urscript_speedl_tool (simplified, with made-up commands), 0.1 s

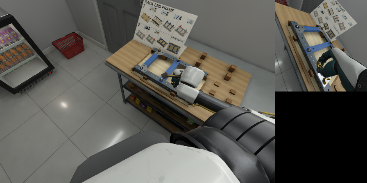R 209 583 422, 0 100 0, 10 0 100, 9, tips 15 35 125, 24 58 126, 6 59 125, -10 43 56, -22 42 51. Base. Head -26 57. Camera 709, 0 84 54, 100 0 0

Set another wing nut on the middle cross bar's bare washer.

speedl(in_tool([0.070, 0.058, 0.002, 0.00, 0.01, 0.35]), a=5)
rq_move(255)
set_thumb([0.000, 0.000, 0.000])
set_index([0.000, 0.000, 0.000])
set_middle([0.000, 0.000, 0.000])
set_ring([0.000, 0.000, 0.000])
set_little([0.000, 0.000, 0.000])
set_base([0.000, 0.000, 0.00])
set_head([0.00, 0.00])
